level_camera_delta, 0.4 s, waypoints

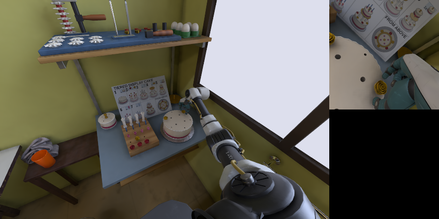R 137 581 667, 0 100 0, -61 0 79, 27, tips 15 18 124, 15 76 126, 6 44 72, -10 41 63, -21 39 57. Base. Head -32 40. Camera 699, 0 65 76, 100 0 0

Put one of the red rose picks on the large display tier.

R380461421501469499499t500500500i500500500m500500501r500500502l500501502 B500500500
